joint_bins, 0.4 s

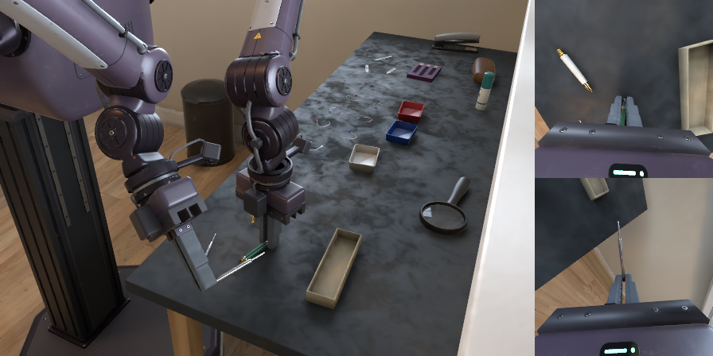R joints 128 25 -142 137 -71 -36 -52, 450 -236 119, 66 -29 -70, 64 -27 72, 5. L joints 107 0 -126 94 -53 15 76, 437 -21 13, 0 0 -100, 96 -28 0, 8. Torso joints 638. Camera 711 -591 569, -36 74 -56, 90 44 1

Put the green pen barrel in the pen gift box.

127 128 128 128 128 128 128 14 132 128 126 130 130 131 130 12 129
